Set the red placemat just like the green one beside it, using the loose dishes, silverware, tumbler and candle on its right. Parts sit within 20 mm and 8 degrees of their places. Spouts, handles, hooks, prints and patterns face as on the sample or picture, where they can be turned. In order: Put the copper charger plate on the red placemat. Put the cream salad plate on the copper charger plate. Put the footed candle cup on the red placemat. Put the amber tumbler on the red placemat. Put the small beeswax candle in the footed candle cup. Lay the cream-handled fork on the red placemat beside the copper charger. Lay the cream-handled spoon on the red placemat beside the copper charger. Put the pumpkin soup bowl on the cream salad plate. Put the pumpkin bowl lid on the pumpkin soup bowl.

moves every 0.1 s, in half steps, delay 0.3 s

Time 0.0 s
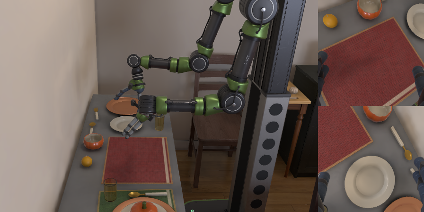C526 R464711670460590482414469540126t500425646i512574647m488574647e557649680 L478706600458584533552492585126t500575645i512426647m488426647e579651567

R502498500 L502498500
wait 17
Rt500501500i500499500m500499500 L502500500t500499500i500501500m500501500
R504498500500508496500t500509500i500491500m500491500 L500500508498496494500t500491500i500509500m500509500
R508498504500516492500t500512500i500488500m500488500 L497502516498492488500t500488500i500512500m500512500
R512498506501528484500t500511500i500489500m500489500 L493502530497486478500t500489500i500511500m500511500
R514498511499536480500t500510499i500490499m500490499 L490504540497482470500t500489500i500511500m500511500
R516498513497542476500t500511500i500489500m500489500 L486504547497478464500t500489500i500511500m500511500
R518498513495544474500t500511500i500489500m500489500 L486506549498476462500t500489500i500511500m500511500
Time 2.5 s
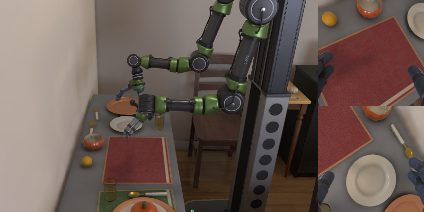C526 R464711671461591484415471544112t500435646i512564647m488564647e557649680 L478707601460586532549491586113t500566646i512436647m488436647e578651568

R518498513495544474500t500512500i500488500m500488500 L486504551500476460500t500489500i500511500m500511500
R518496513493546474500t500511498i500489497m500489497 L486504551502476460500t500489498i500511497m500511497
R517496515491546476500t500511493i500489492m500489492 L486506549504476460500t500489494i500511493m500511493
R517496515489546476500t500512487i500488486m500488486 L486506547506476462500t500488488i500512487m500512487
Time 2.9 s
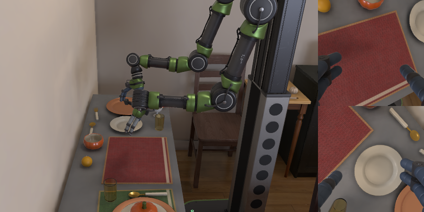C526 R467711673471595491424483563088t500447646i512552647m488552647e556648680 L476708608474593527536484592088t500553646i512448647m488448647e571649569

R517498515489546478500t500512486i500488487m500488487 L488506542505478466500t500488485i500512486m500512486
R517498515487546477500t500511490i500489491m500489491 L490504538505482470500t500489489i500511490m500511490
R517498515485546477500t500511495i500489496m500489496 L493504530505486478500t500489494i500511495m500511495
R517496515485546479500t500510498i500490498m500490498 L495502522505488482500t500489498i500510499m500510499
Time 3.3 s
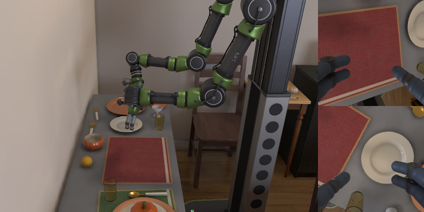C526 R469710675482598492441495580057t500462637i512536637m488536637e555648681 L474709616491596526520476595058t500539638i512464638m488464638e561646572

R519498515483546479500t500506499i500494499m500494499 Lt500498498i500504499m500504499
R519498515483546481500t500501500i500499500m500499500 L500498506t500492495i500509497m500509497
R519498515481544483500t500504498i500497499m500497499 Lt500498499i500502499m500502499
R519498515481544485500t500502500i500499500m500499500 Lt500491497i500506498m500506498
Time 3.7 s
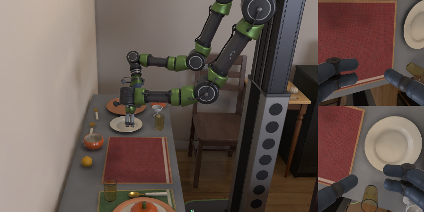C526 R472710677492599488463508593032t500475630i512523631m488523631e555648683 L473710621501596529508471595032t500525630i512476631m488476631e555644574

R518498513480540487500t500504498i500498499m500498499 Lt500500503i500499502m500499502
R516498513482536489500t500506498i500496499m500496499 Lt500499500i500502500m500502500
R512498510484530491500t500500501i500500501m500500501 Lt500503503i500498502m500498502
R510498506488522494500
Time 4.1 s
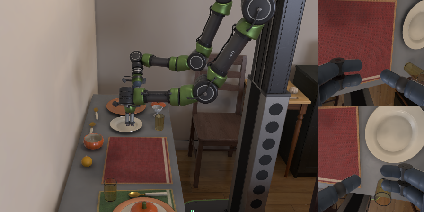C526 R475710680497598479488520597027t500478629i512521630m488521630e557648684 L472710621502596529507471595022t500520627i512481629m488481629e554643574

R508498504492514496500
Ri500501500m500501500
hold
hold
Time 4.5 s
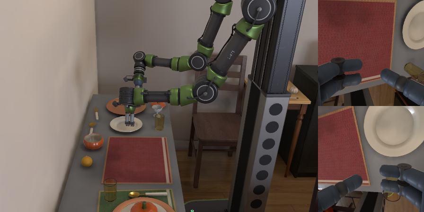C526 R476710681498596472505528596025t500479629i512521631m488521631e559649685 L472710621502596529507471595025t500522629i512480631m488480631e554643574

hold
hold
R502498498 L504498498
R504496498
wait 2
R502498498
hold
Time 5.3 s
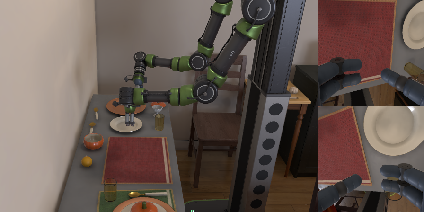C526 R477710681498596471507529595026t500478630i512521631m488521631e560649685 L473710621502596529507471595026t500522630i512479631m488479631e554643574

hold
B502498497
B508491490
B517482479
B526472468
B533463458
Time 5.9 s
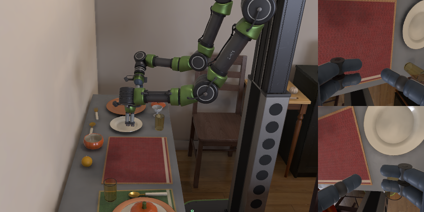C526 R477710682498596471507529595026t500478630i512521631m488521631e560649685 L472710622502596529507471595026t500522630i512479631m488479631e553643574

B538456450
B542451445
B544449443
B543450443
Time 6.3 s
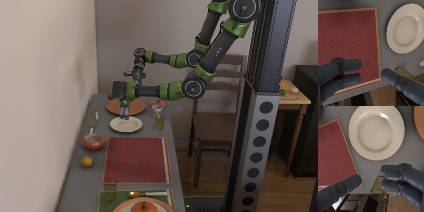C526 R472709701495596471515529595026t500478630i512521631m488521631e554649699 L463710641504596529515470594026t500522630i512479631m488479631e539643589

B541453445
B537457450
B532463458
B525471467
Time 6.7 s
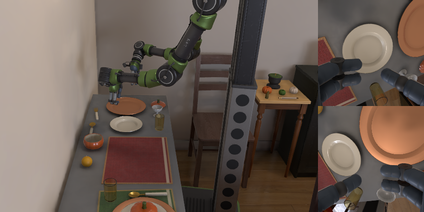C526 R466710742491596472530529591026t500478630i512521631m488521631e548649725 L447710685509596528530471591026t500522630i512479631m488479631e515643619

B517481478
B509491489
hold
hold
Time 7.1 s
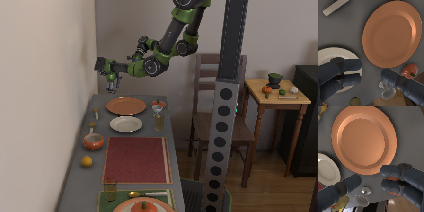C526 R467710774488595473541530586026t500478630i512521631m488521631e546649746 L441710719513596526541471586026t500522630i512479631m488479631e500643645

hold
hold
hold
L500500504
